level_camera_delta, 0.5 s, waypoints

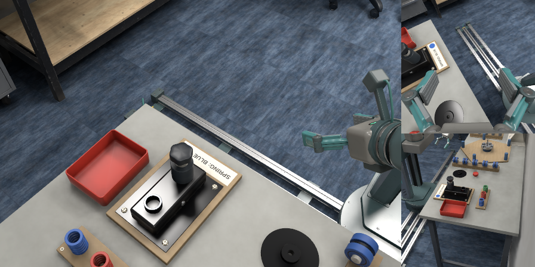R 231 525 430, -31 63 71, 92 2 39, 96. Camera 782, 0 78 62, 100 0 0

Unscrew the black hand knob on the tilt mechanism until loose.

R480505500491505501500
